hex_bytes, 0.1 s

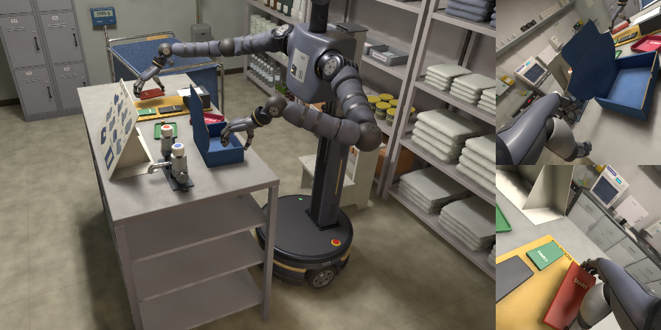R -468 833 1911, -1 100 -1, -84 -2 -55, 96, tips 16 -22 118, 21 113 120, 4 113 122, -12 113 118, -28 103 102. L -24 742 1271, -17 98 5, 95 18 -26, 52, tips 15 -13 124, 21 -80 126, 3 -81 125, -13 -81 122, -27 -83 109. Base. Camera 1748, 1 55 84, 100 -2 0

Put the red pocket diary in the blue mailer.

7FB8077568008008000007ED7FC7FF8008008008008008008058177FB80080080080080080080080080074C800800800800800800800800800800800800800800800800800800
